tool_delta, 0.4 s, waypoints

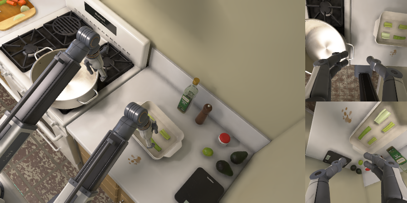R 144 1015 445, 38 92 4, 4 -6 100, 42, tips 0 -33 146, 12 26 147, -12 26 147. L -123 940 707, 8 99 8, 72 0 -69, 44, tips 0 34 146, 12 -26 147, -12 -26 147. Camera 1272, 12 84 52, 99 -14 0

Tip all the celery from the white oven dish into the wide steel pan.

R535511533490485532489t500509498i500495499m500495499 L501453508501505500487t500490498i500505498m500505498
